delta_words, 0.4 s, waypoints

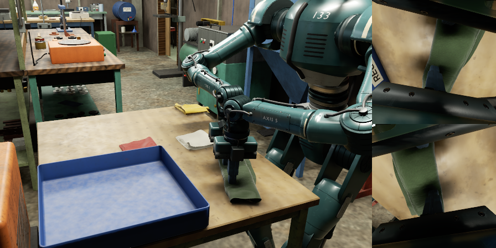R 132 490 929, 0 100 1, -100 0 -8, 0. L 137 491 822, -1 100 -1, 100 1 6, 0. Base. Camera 518, 1 37 93, 100 -2 0

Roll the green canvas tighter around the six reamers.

R right 1 up 7 away 1 tipaway 0 open 5 L right 1 up 8 tipright 1 open 1 B500500500
